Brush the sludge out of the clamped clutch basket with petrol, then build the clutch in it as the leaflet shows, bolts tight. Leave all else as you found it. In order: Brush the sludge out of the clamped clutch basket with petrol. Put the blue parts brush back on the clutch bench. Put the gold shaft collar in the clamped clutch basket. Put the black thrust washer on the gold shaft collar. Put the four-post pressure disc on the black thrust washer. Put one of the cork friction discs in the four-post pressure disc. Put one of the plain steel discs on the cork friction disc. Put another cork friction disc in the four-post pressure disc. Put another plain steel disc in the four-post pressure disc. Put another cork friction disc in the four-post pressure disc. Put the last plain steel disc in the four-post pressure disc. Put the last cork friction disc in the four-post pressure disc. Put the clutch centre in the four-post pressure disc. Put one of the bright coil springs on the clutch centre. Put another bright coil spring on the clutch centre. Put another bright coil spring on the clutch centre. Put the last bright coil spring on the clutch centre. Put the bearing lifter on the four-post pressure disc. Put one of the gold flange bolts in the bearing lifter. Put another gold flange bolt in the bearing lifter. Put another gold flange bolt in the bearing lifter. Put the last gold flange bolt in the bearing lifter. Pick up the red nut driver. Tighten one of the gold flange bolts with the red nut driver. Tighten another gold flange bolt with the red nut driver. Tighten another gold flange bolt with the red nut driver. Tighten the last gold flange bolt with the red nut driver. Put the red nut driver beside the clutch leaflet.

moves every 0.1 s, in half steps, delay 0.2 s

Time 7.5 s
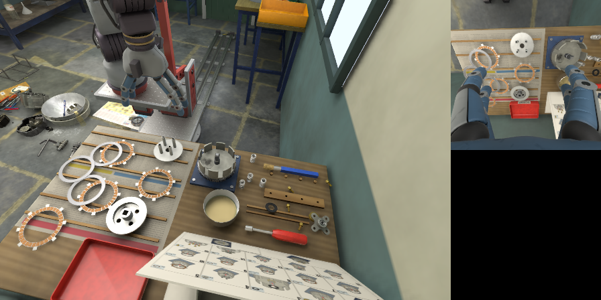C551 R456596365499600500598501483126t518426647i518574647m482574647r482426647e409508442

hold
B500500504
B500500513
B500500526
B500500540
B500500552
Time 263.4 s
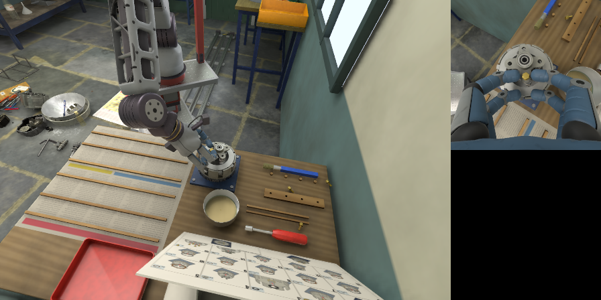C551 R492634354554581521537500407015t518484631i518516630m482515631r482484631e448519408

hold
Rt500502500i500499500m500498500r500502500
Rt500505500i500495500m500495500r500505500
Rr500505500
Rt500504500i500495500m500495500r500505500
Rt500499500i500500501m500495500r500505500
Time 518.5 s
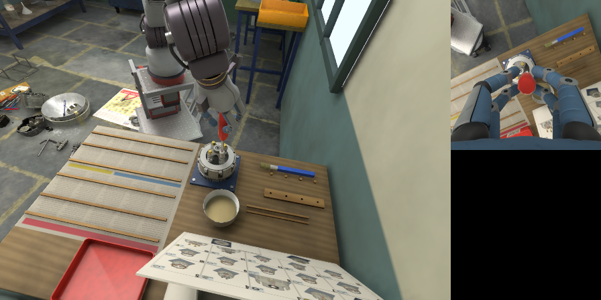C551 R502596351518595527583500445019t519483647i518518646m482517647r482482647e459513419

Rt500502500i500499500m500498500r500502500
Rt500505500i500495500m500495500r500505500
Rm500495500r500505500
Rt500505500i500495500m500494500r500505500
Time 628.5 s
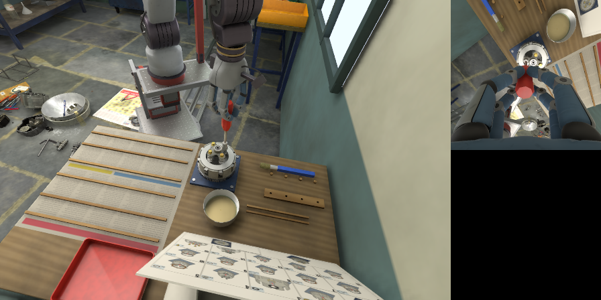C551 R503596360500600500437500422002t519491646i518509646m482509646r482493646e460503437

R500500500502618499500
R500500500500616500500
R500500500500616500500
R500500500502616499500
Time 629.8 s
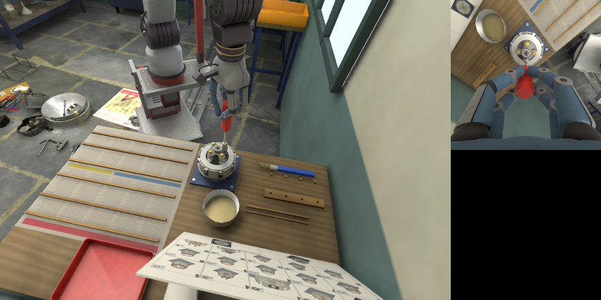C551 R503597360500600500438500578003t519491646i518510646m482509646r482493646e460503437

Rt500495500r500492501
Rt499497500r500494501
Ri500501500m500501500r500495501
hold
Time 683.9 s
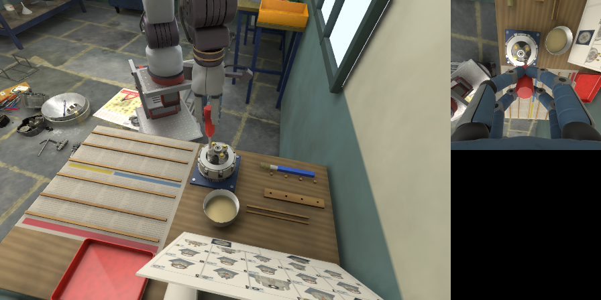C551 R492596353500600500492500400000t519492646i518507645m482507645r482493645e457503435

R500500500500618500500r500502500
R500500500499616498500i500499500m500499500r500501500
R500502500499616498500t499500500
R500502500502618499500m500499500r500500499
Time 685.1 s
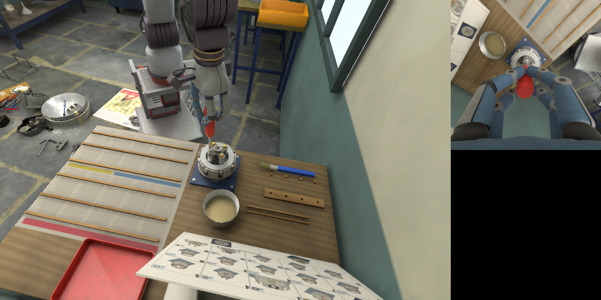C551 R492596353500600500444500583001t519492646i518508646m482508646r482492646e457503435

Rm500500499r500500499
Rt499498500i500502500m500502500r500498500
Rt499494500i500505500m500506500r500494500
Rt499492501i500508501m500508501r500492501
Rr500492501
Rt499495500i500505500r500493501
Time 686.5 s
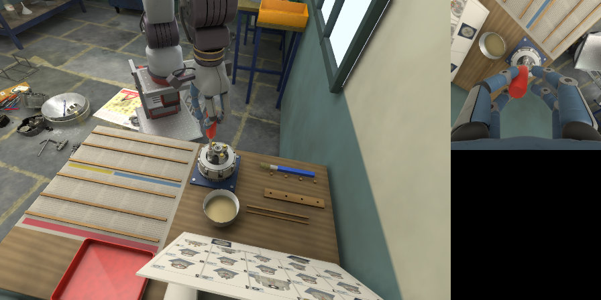C551 R492596353500600500444500583019t519481647i518517646m482516647r482482647e457503435

R500500500500396500500t500509496i500487495m500487495r500515495
R500500500500384500500t500505498i500493498m500494497r500508497
R500500500500382500500t500501500i500499500m500501500r500501500
R500500500498382501500t499499501i500502501m500504501r500498501
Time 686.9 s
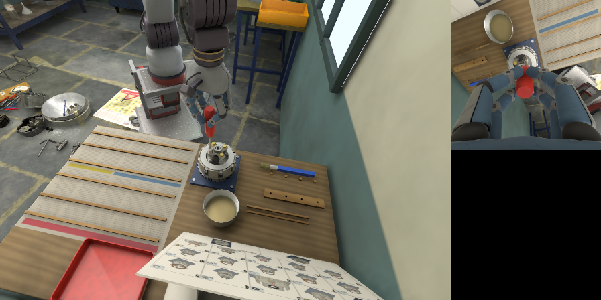C551 R492596353500600500406500535003t519489644i518508643m482506643r482492644e457503435

R500500500498380501500t499498501i500503501m500505501r500497501
R500500500500380500500t500497501i500504501m500505502r500497501
R500500500500382500500i500502501m500501502r500499501
R500500500498382501500t500498501i500503501m500503501r500497501
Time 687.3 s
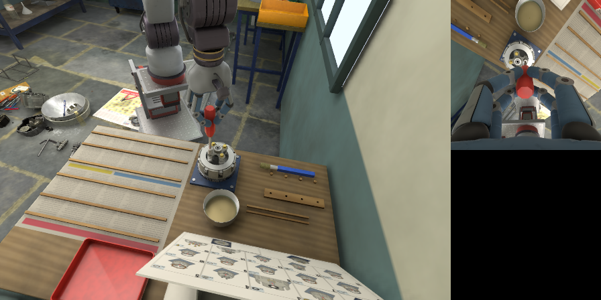C551 R492596353500600499409500459005t518489645i518510644m482509644r482490645e457503435

R500500500498380501500t500498501i500503501
R500500500501380502500t500497501i500505501m500505501r500495501
R500500500501380502500
R502500499500380500500
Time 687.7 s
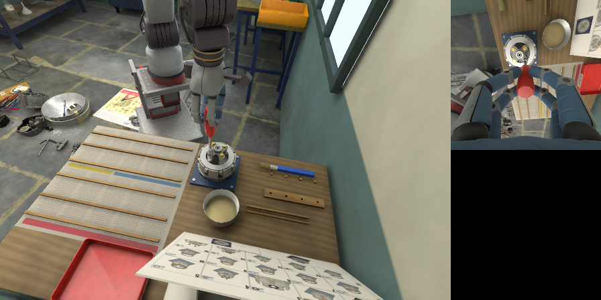C551 R492596353500600499475499403011t519486646i518513645m482513645r482487646e457503435

R500500500500382500500
R500500500498382501500
R500500500498380501500
R500500500500380500500
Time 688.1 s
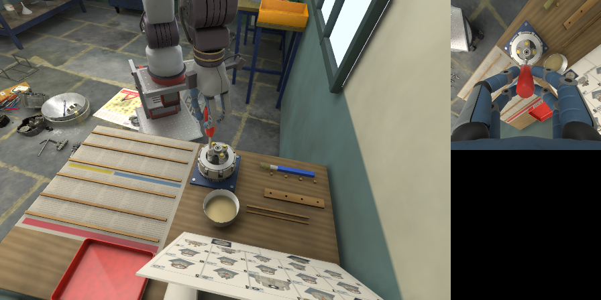C551 R492596353500600500568500426017t519484646i518517646m482516647r482483646e457503434

R500500500501382502500
R500500500500382500500
R500500500500380500500
R500500500498380501500
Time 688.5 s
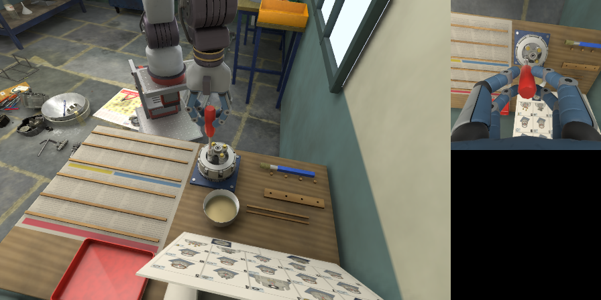C551 R492596353500600500600500506017t519483646i518517646m482516647r482483646e457503435

R500500500498382501500
R500500500498382501500
R500500500499380502500
R500500500501380502500
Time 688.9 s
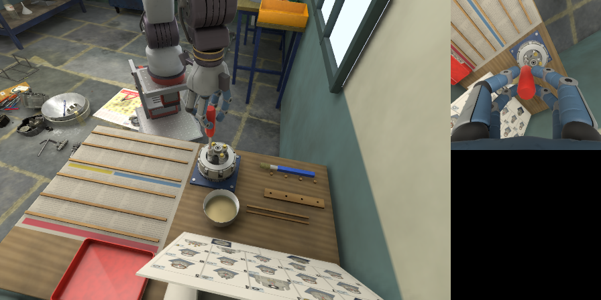C551 R492596353500600500558500581017t519483646i518517646m482516647r482483646e457503435

R500500500500390500500
R500500500500430500500
hold
R500500500500496500500
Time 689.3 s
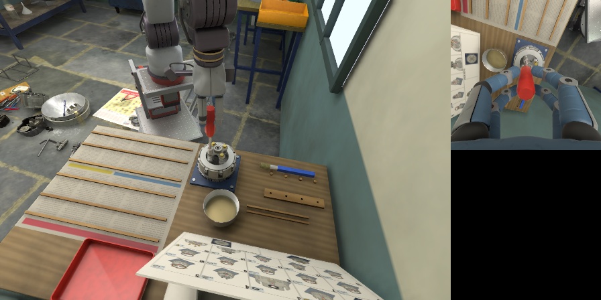C551 R492596353500600500486500599017t519483646i518517646m482516647r482483646e457503434

R500500500
hold
Rt500501500i500499500m500498500r500501500
Rt500504500i500496500m500495500r500504500
hold
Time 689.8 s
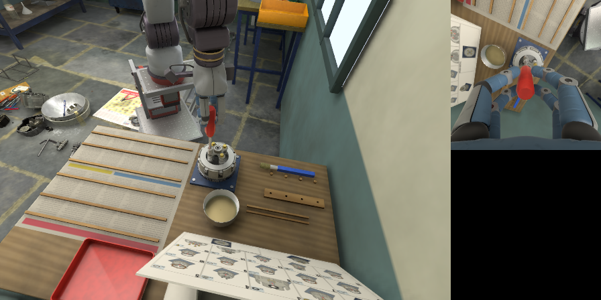C551 R492596353500600500475500597017t519483646i518517646m482516647r482483646e457503434

Rt500504500i500496500m500495500r500504500
Rt500504500i500496500r500504500
Rt500503499i500495498m500494498r500505498
Rt500513495i500482492m500481491r500519492
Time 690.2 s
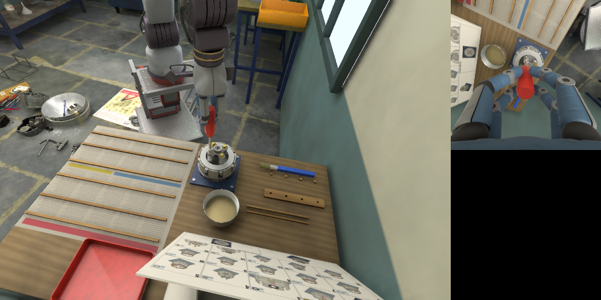C551 R492596353500600500475500597009t519488646i518513646m482511647r482487646e457503434

Rt500519490i500473485m500471484r500528485
R500500500500502500500i500476487m500475486r500524487
R500498500500508500500t499513493i500481490m500480489r500520489
R500498500500516500500t499510495i500485493m500484492r500517492
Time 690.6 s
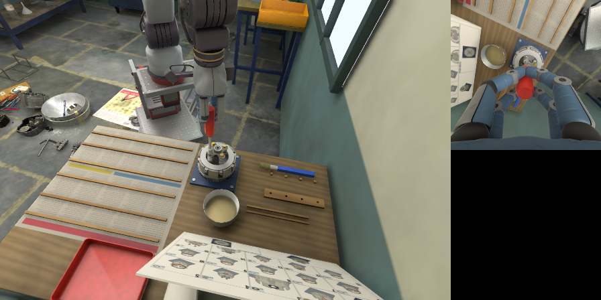C551 R493596353500600500475500597000t519494644i518505644m482505644r482494644e457503434

R500500500500534500500t499508496i500488494m500487493r500514493
R500500500500552500500t499507497i500489495m500489494r500512494
R500500500500580500500t499506497i500491496m500490495r500511495
R500498500500604500500t499505498i500492497m500491496r500509496
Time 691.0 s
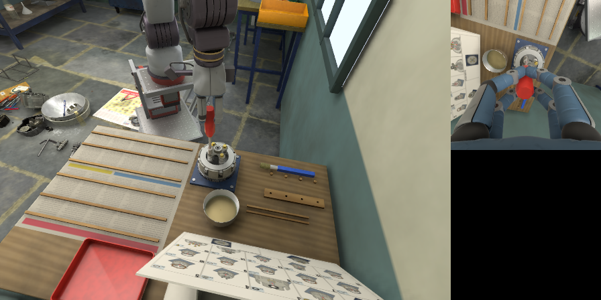C551 R493596353500600500494500600000t519494645i518506644m482505644r482493645e457503434

R500498500500614500500t499504498i500493498m500493497r500508497
R500500500500616500500i500494498r500507497
R500500500501616498500t499503499i500495499m500495498r500506498
R500500500501618498500t499503499i500497499m500496498r500505498
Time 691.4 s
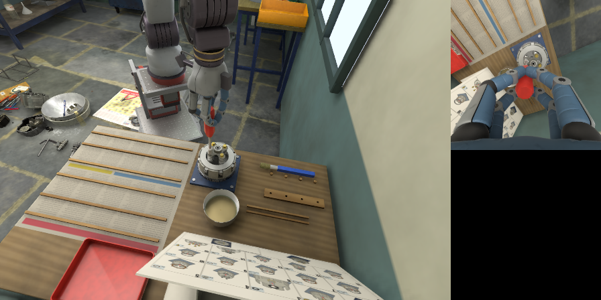C551 R492596353500600500565501576000t519493645i518506644m482505645r482493645e457503435

R500500500500618500500t499502500i500498500m500497499r500504499
R500500500500616500500t499501499i500499499m500499499r500503499
R500500500502616499500t499501500i500501500m500499500r500502500
R500500500502618499500t499500500m500501500r500501500
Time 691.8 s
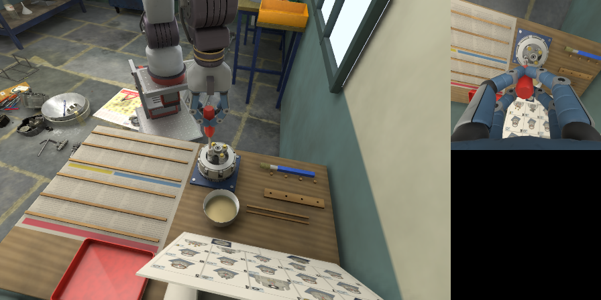C551 R493596353500600499600500499000t519493646i518506645m482506645r482493645e457503435

R500500500500618500500i500501501
R500500500500616500500t499499500i500501501m500501500r500499500
R500500500499616498500i500501501
R500502500499618498500
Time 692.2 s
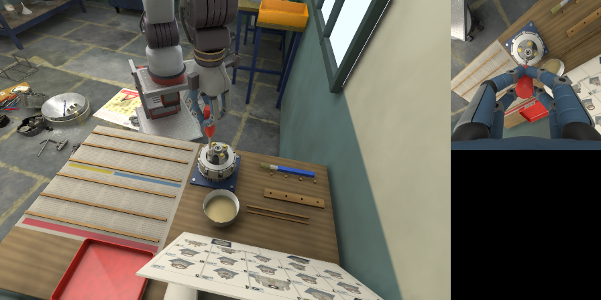C551 R492596353500600500572500430000t519493646i518507645m482507646r482493646e457503434

R500500500500618500500i500501500m500499500
R500500500502616499500m500498500
R500500500502616499500t499501500i500499500m500497500r500502500
R500500500500618500500m500496499
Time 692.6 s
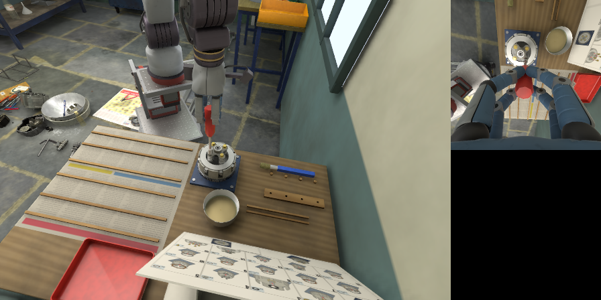C551 R493596353500600500482500402000t519492646i518508646m482508646r482492646e457503435

R500500500500618500500i500498499m500497499
R500500500499616498500i500499499m500498499
R500502500499616498500r500501500
R500502500500618500500i500500501m500499500
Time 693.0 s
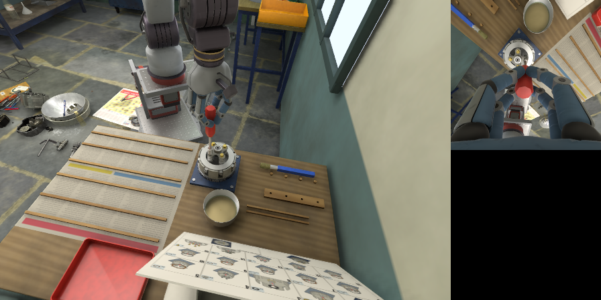C551 R493596353500600500419500442000t519492646i518508646m482507646r482492646e457503434

R500500500502618499500
R500500500502616499500t499500500r500499500
R500502500500616500500m500499500
R500502500500610500500i500501500
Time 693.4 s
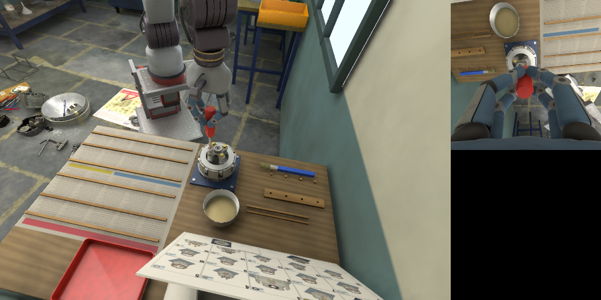C551 R492596353500600500406500535000t519492646i518508646m482507646r482492646e457503435

R500500500500570500500
hold
hold
hold
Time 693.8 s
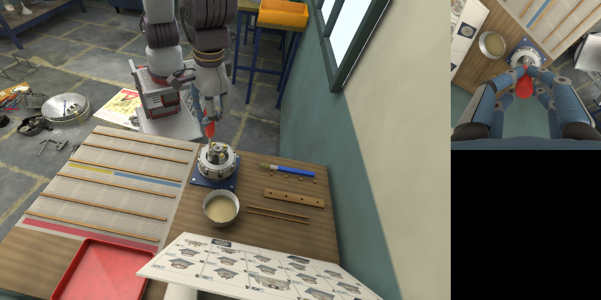C551 R492596353500600500445500584002t519491646i518509647m482507647r482492646e457503435

Rt499500500m500500499
Rt499497500i500503500m500504500r500496501
Rt499493500i500506500m500508500r500493501
Rt499493501i500507500m500509501r500492501
Rt499494500r500492500
Rt499496500r500493500
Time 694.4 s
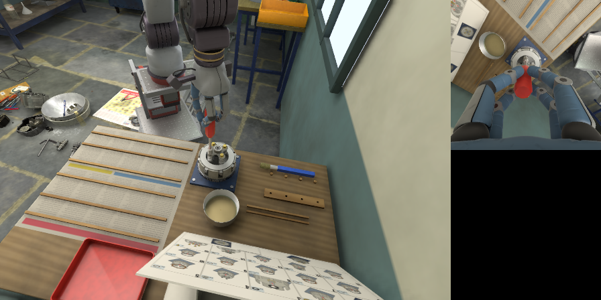C551 R492596353500600500445500584007t519489646i518511647m482510646r482490646e457503434

Rm500501500
Rr500496501
Rr500497501
Ri500498499m500499499r500498500
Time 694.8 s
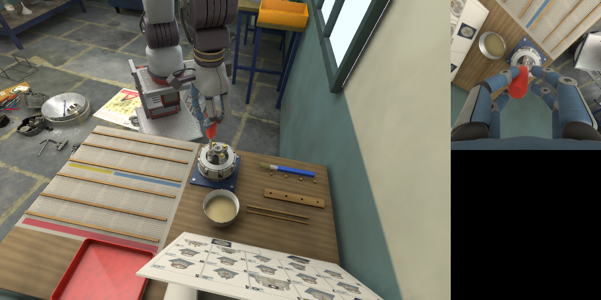C551 R492596353500600500445500584019t519482647i518516647m482516647r482483646e457503434

R500500500500490500500t500505498i500493497m500493497r500506498
R500500500500472500500t500509497i500487495m500487495r500512496
R500500500500442500500t500512495i500484493m500484493r500517493
R500500500500410500500t499509497i500489496m500489495r500513495
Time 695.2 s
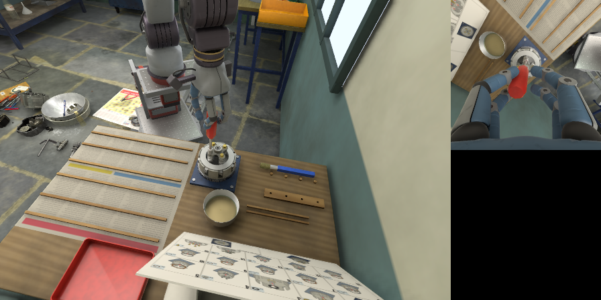C551 R492596353500600500443500582016t519482646i518514646m482515646r482483646e457503434

R500500500500390500500t499503499i500495499m500495499r500505498
R500498500498382501500t499500501i500499501m500500501r500501500
R500498500498380501500t500498501i500504502m500505502r500499501
R500500500500380500500t500499501i500502501m500502502r500499501
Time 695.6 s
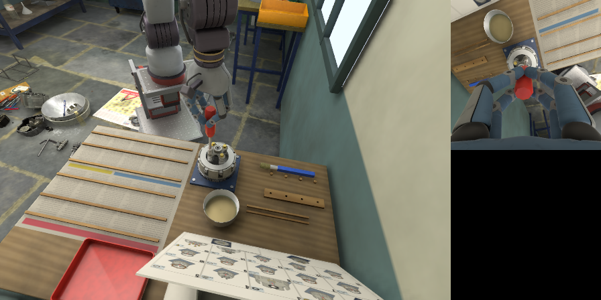C551 R492596353500600500406500535000t519490644i518506643m482505642r482491643e457503434

R500500500500380500500t500499501i500502501m500502502r500498501
R500500500500382500500i500502501m500501501r500498501
R500500500500382500500t499497501i500506501m500506501r500497501
R500502500498380501500t499496501i500506501m500507501r500497501
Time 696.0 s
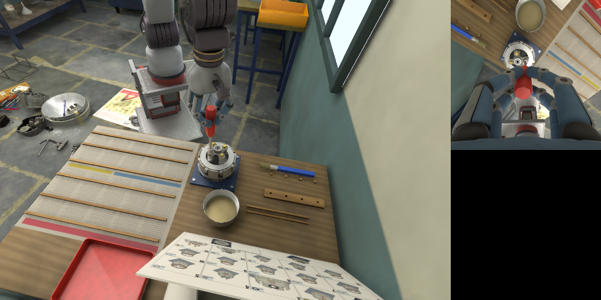C551 R492596353500600500409500459003t519489645i518508644m482508644r482490644e457503435

R500502500498380501500i500505501
R500500500501382502500t500497501i500504501m500505501r500497501
R500500500501382502500i500503501r500497501
R500500500500380500500
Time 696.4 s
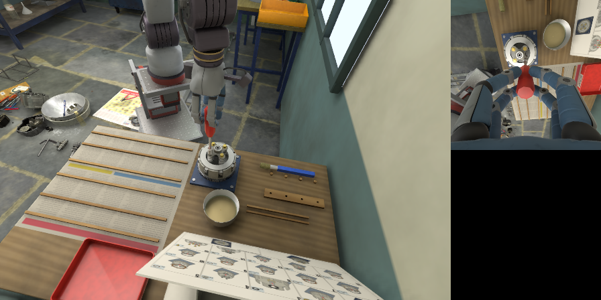C551 R493596353500600499486499401012t518485646i518513645m482513646r482486646e457503435

R500500500500380500500
R500500500498382501500
R500500500498382501500
R500500500500380500500
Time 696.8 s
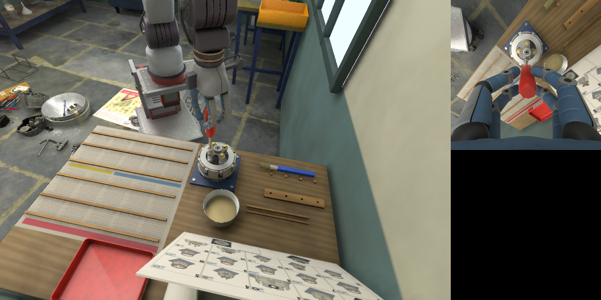C551 R492596353500600500559500420016t518484647i518516646m482516646r482484646e457503434

R500500500500380500500
R500500500498382501500
R500500500499382502500
R500500500501380502500
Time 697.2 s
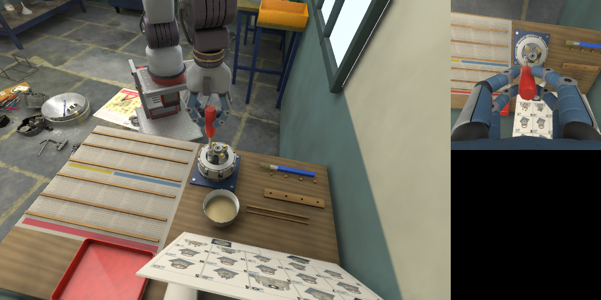C551 R492596353500600500600500507016t518484647i518516646m482516646r482484647e457503434

R500500500500380500500
R500500500500382500500
R500500500498382501500
R500500500498380501500
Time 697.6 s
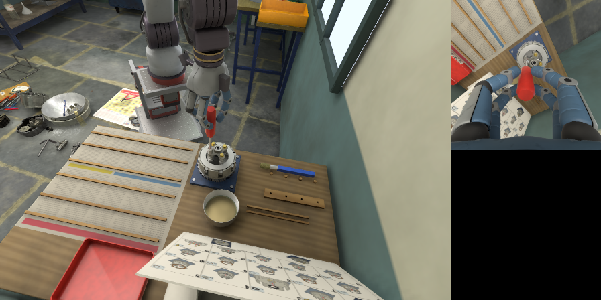C551 R492596353500600500558500582016t518484647i518516646m482516646r482484647e457503434

R500498500498406501500
R500500500500454500500
hold
hold
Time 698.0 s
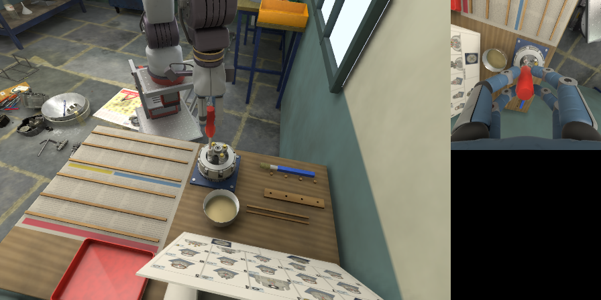C551 R492596353500600500480501598016t518484647i518516646m482516646r482484647e457503435

hold
Rt500502500i500499500m500499500r500501500
Rt500505500i500496500m500496500r500505500
Rt500505500
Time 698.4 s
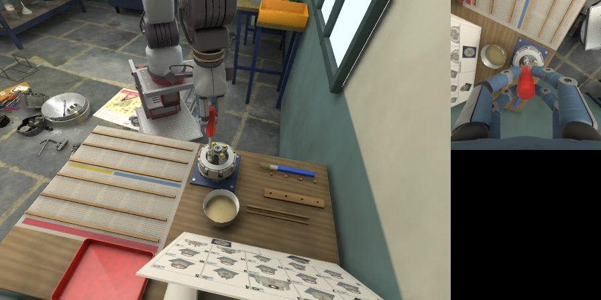C551 R492596353500600500475500597016t518484647i518516646m482516646r482484647e457503435

Rt500505500i500496500m500496500r500505500
Rt500502499i500497499m500497499r500503499
Rt500510495i500486494m500486494r500515493
Rt500501500i500498500m500498500r500501500
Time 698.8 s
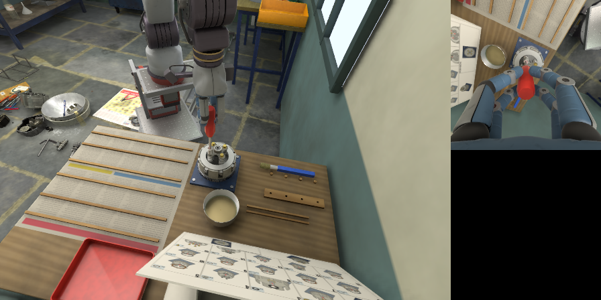C551 R492596353500600500475500597009t518488647i518513646m482513646r482487647e457503435

Rt500503499i500497499m500496499r500504499
Rt500508497i500488495m500488495r500512495
Rt500516492i500479489m500479489r500522488
Rt500512494i500482491m500483491r500518491
